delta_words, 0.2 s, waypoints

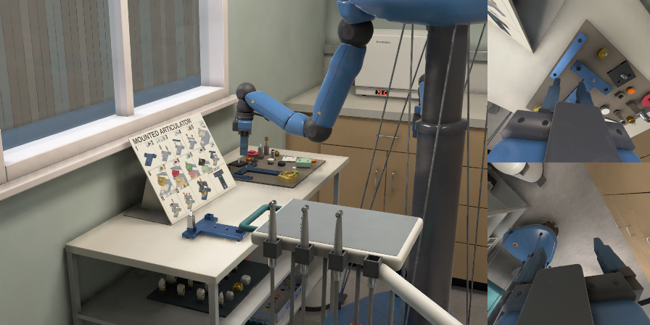R 771 680 2658, 0 100 0, 82 0 57, 94. L -6 656 2319, -5 100 -3, -2 3 100, 34. Base. Camera 1563, 0 29 96, 100 1 0

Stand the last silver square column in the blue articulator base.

R right 0 L right 15 up 1 away 53 cw 6 tipright 1 B500500500
